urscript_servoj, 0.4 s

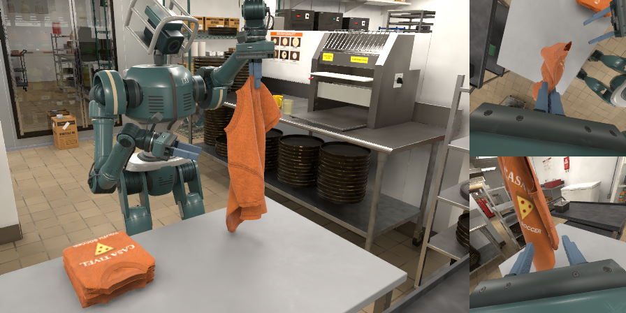R joints 16 11 -3 125 -121 72 153, 478 -83 317, 58 78 -23, 80 -60 1, 55. L joints 131 9 -111 50 126 -102 -36, 537 90 523, 9 1 -100, -96 -26 -9, 3. Torso joints 463. Base. Camera 1443 -591 675, -79 53 -32, 55 83 2
servoj([0.2713, 0.1872, -0.0454, 2.1884, -2.1195, 1.2588, 2.6732]) # right
rq_move(126) # right
servoj([2.2859, 0.1532, -1.9412, 0.8789, 2.1992, -1.7831, -0.6327]) # left
rq_move(249) # left
set_torso([0.463])
set_base([0.000, 0.000, 0.0000])

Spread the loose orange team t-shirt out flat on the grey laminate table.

servoj([0.2738, 0.1932, -0.0377, 2.1800, -2.0708, 1.2673, 2.6529]) # right
servoj([2.2877, 0.1594, -1.9313, 0.8823, 2.1937, -1.7822, -0.8753]) # left
rq_move(255) # left
